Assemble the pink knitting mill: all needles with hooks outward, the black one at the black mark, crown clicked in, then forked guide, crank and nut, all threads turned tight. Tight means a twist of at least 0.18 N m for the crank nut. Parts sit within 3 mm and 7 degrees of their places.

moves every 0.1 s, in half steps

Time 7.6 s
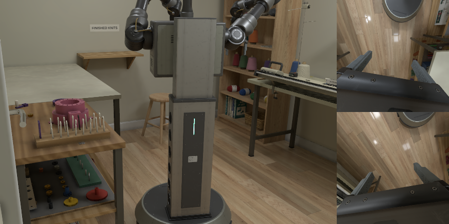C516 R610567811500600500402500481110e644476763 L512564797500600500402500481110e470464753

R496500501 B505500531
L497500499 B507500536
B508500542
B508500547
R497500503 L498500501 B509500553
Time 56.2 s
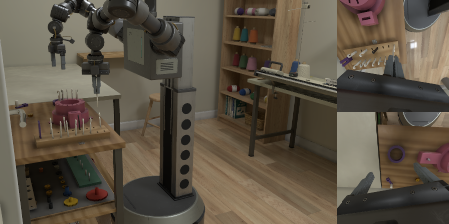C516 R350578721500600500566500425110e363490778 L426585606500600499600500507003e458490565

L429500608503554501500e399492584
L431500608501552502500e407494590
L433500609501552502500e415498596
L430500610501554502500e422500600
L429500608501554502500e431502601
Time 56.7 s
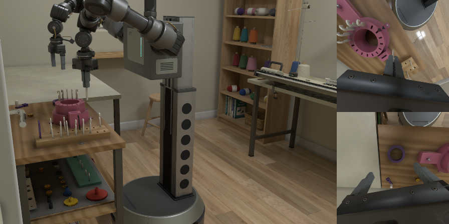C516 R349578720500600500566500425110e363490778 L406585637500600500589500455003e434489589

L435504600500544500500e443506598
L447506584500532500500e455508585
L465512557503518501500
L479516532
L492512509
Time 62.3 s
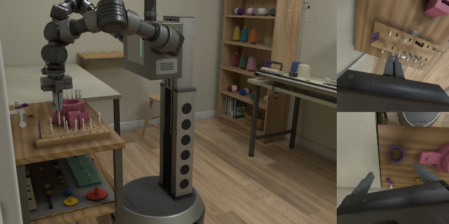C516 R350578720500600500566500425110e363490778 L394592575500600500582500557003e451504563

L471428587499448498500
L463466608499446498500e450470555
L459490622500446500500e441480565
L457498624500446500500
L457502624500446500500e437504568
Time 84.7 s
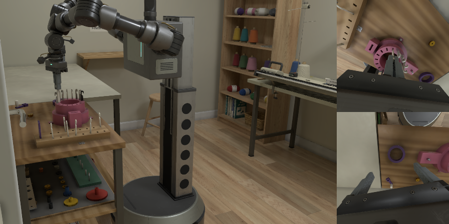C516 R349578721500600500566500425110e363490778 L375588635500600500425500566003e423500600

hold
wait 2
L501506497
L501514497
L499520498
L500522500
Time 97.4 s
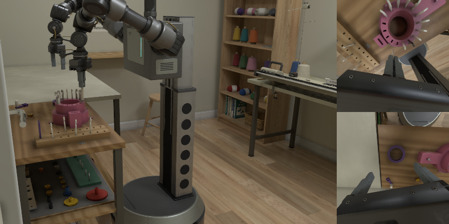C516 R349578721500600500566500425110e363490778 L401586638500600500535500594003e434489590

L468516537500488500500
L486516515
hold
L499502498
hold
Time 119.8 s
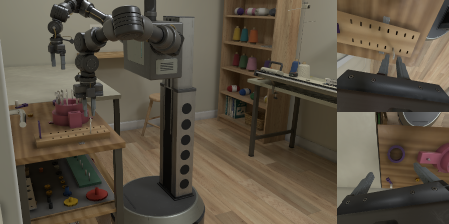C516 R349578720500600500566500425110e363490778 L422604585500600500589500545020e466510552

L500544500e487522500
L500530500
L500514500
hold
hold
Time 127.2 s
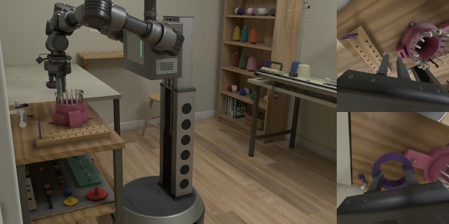C516 R355596690499600500583500445052e352506749 L385588612500600501516499599022e435499581

R567456399e521466401 L486510443500422500500e508504487
R571468398e525476398 L487508445498422501500e507504489
R573474398e530484394 L487506445498422501500
R570478396e537486396 L487508445500422500500
R570480396e543488396 L485510446500422500500e505516488
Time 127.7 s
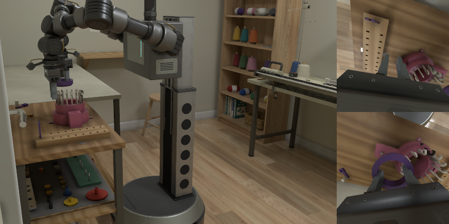C516 R371589666500600500583501444052e359499722 L382590599500600500454500589022e437502577

R566482404e546492406 L487510445500422500500e502508493
R558486417e542496420 L487508445498422501500e502510493
R542494441e534500441 L487508445498422501500e500518492
R525506465 L486510448500422500500
R510508484 L485512446500422500500e495516497
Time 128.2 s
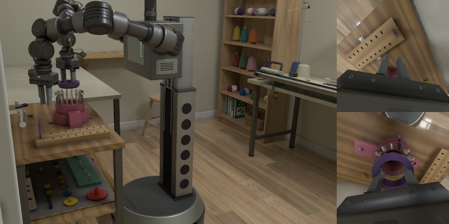C516 R384587646500600500583501445052e369499703 L378593583500600501405500530022e437506575

L486512448500424500500e494514500
R500500500 L486516450498422501500e492522500
L489524453498422501500e489532499
L491532459500432500500
L494542473500446500500
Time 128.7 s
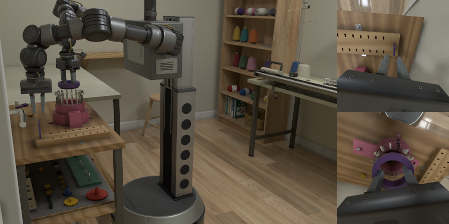C516 R384587646500600500583500445052e369499702 L375598572500600500404500470022e435513575

L496550487500464500500
L497556497
L500552500
L503540501
L501522502
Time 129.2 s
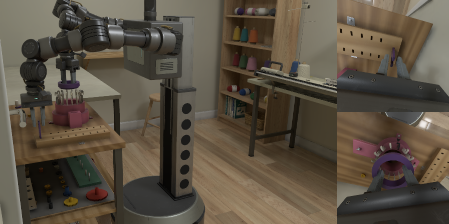C516 R384587646500600500583500445052e369499702 L375611570500600500410500456022e433522574

L500510500
hold
hold
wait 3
L501498502
hold
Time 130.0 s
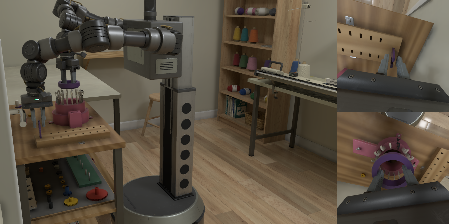C516 R384587646500600500583500445052e369499702 L374612570500600500410500456022e433523574

hold
hold
R498508501500500500509
R498520501
R500536500
R500548500
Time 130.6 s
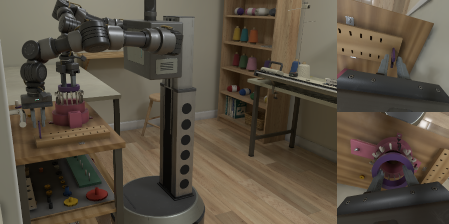C516 R384593646500600500583500445053e368502701 L375612570500600500410500456022e433523574

R500556500
R500558500
R500548500
R500534500
R500524500
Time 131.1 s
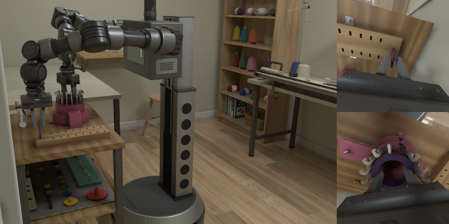C516 R384605646500600500583500444053e366511699 L374612570500600500410500456022e433523574

R503522501
R503524501e501510496
R500524500
R500532500
R500538500
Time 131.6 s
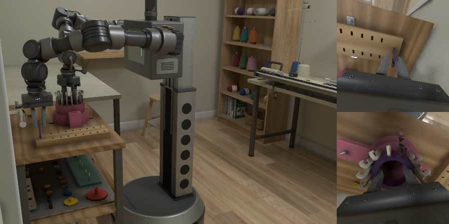C516 R384607646499600500583500444053e367513699 L375611570500600500410500456022e433523574

R500540500
R500538500
R500528500
R500520500
R500514500
R500510500
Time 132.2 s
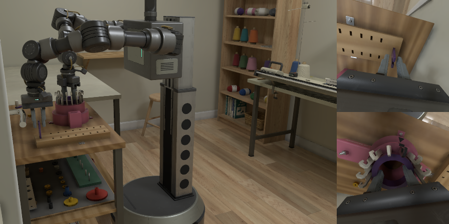C516 R384607646500600500583500444053e366513699 L375612570500600500410500456022e433523574

R500508500
hold
hold
R500502500
R500498500
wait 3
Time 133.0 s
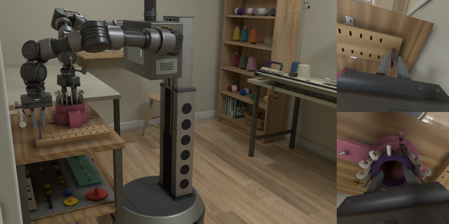C516 R384607646500600500583500444053e366513699 L375612570500600500410500456022e433523574

R500498500502500499490 L500500500500500500478
R500498500502500499490
R500498500500500500490
R500498500500500500495
hold
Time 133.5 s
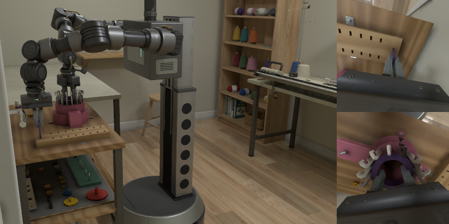C516 R384607646500600500583500444040e366513699 L374612570500600500410500456005e433523574

hold
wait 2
R502490499 L501492502
R502474499 L501476502
R501442502 L501450504500506500500
R497410505e510432520 L506424513500520500500
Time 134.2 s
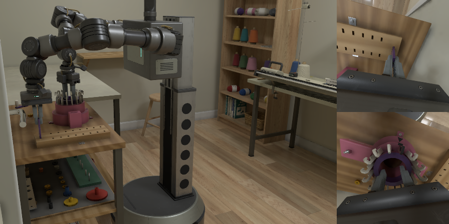C516 R384601646500600500583500444038e367509700 L374607570500600500410500457005e433520574

R479396515500498500503 L512418532500538500500
R454404535 L521432552500556500500
R427428554 L526454569500568500500
R408458567e481456579 L528472581499574498500e517454501
R401482571e482466577 L529488585499574498500e510464505
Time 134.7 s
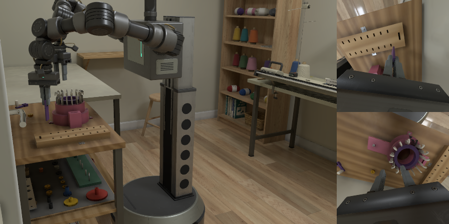C516 R370580656500600500584500445041e365493715 L380592584500600500400500506005e438506574

R399492573e479484574 L533496584502574499500e504474507
R399498573500498500500e475500568 L533500584502572499500
R397502574e479504565 L533500584500572500500
R397502574e484504555 L531500585500572500500
R397500574 L531500587502574499500
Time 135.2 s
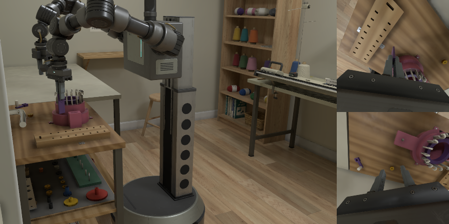C516 R344579675500600500584499446041e360492733 L388591606500600499425500567005e438500577

R397498574 L530500583502564499500
R399500573501498502500 L530506576500548500500
R399508573 L523510560500530500500
R401518571 L514516538
R410540566 L507514517
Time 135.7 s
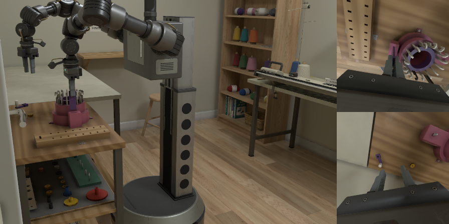C516 R318581695500600499585499447041e356496742 L395593623500600500456500590005e434499582

R419566557 L504510505
R438592543502498499500e474580498 L500502500
R457608530e474592498
R474610519e479590500
R488598508e485578500
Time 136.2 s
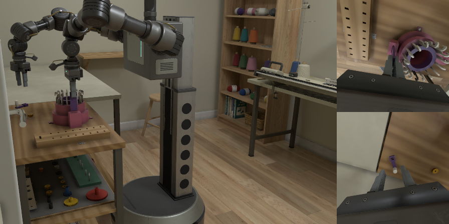C516 R303604705501600500585499448041e350515741 L395594624500600500455500589005e433500583

R497574503e492552500
R500548500e496532499
R499524498
hold
R502502499
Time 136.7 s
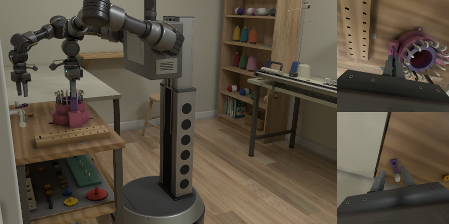C516 R302615706501600500585500447041e349524740 L395594624500600500455500589005e433500583

R502500499
hold
hold
R504518499 L500508500
R506538500498498501500 L500518500
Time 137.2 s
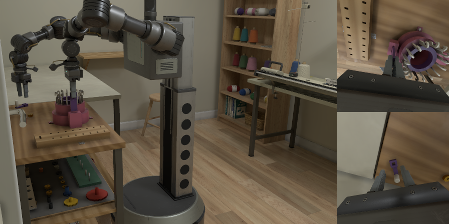C516 R303618706501600500585500448041e349524740 L395595624500600500455500589005e433500583

R506554500 L500526500
R502554499e496542499 L501530502
R502546499e499540496 L500532500
R500532500 L500528500
R500514500 L500518500
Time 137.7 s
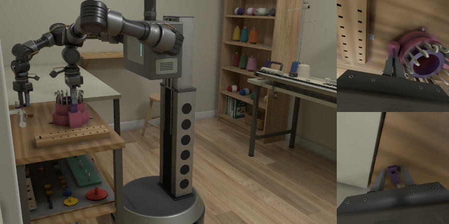C516 R303629706500600500586499448041e349534740 L395603624500600500455500589005e431505582

hold
hold
L500500500
hold
R500500500
hold
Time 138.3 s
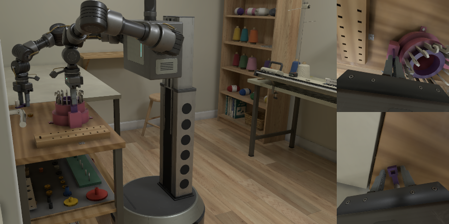C516 R303629706500600500586500448041e349534740 L395603624500600500455500589005e431506582

R500500500501500502472 L500500500500500500511
R500500500
hold
hold
hold
hold
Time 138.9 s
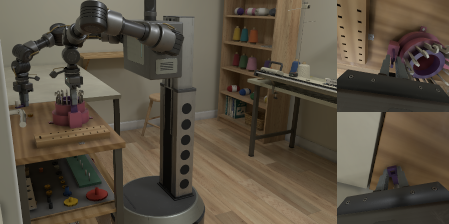C516 R303629706499600500586500448023e349534741 L395603624500600500455500589016e431506583

R502494499500498500500 L500492500
R508482498500494500500 L502476499
R517472493500482500500 L503452497
R528472489499456498500 L508424491
R536476487501436497500 L518414476
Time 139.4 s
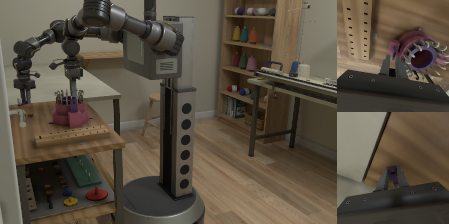C516 R308624704500600500595500468023e349530743 L396591623500600500455500589016e434499582

R539480486500426500500 L532430448
R539484484500424500500 L545456423500500500539
R540484481500424500500e501480510 L552474410e578480440
R540484481500424500500e502480506 L552484410e577486444
R541486485500422500500e501484510 L550488417
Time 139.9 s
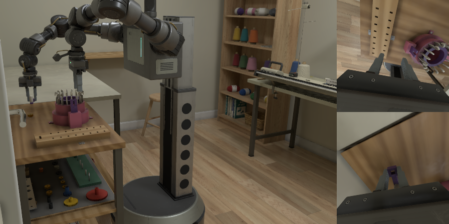C516 R318620700500600500593500536023e349523745 L408581603499600500455500589055e452491568

R539488486500424500500e501486504 L542490432
R539488484500424500500e502484499 L529492451
R539486484499424498500 L516496472
R541488485499422498500 L507498487
R541488485500422500500e503486495
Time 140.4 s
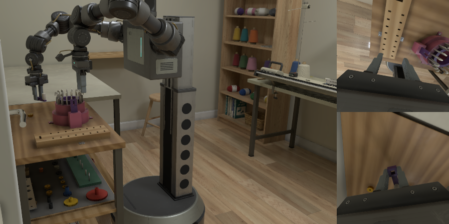C516 R328617695500600500548500588023e349518745 L413580593500600500455500589055e463491562

R541488483500422500500e503488495
R541486483500424500500e503486491
R541486483500424500500
R541488483500422500500
R539488484499424498500
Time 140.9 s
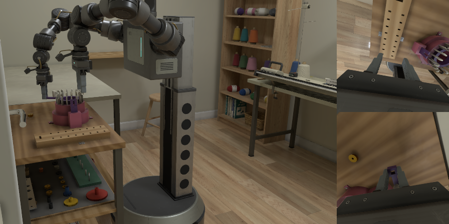C516 R339614691500600500480500598023e350514743 L413580593500600500455500589055e463491562

R539488484499424498500
R541488483500424500500
R541488483500424500500e510472478
R541488483500422500500e505486484
R541488485500422500500e503494489
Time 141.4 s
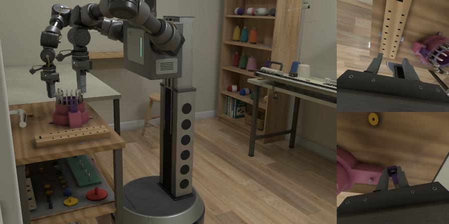C516 R349611686500600500422500563023e352508739 L413580593500600500455500589055e462491562

R541488483500424500500
R541488483499424498500
R541490483499424498500
R541490483500424500500
R541490483500424500500
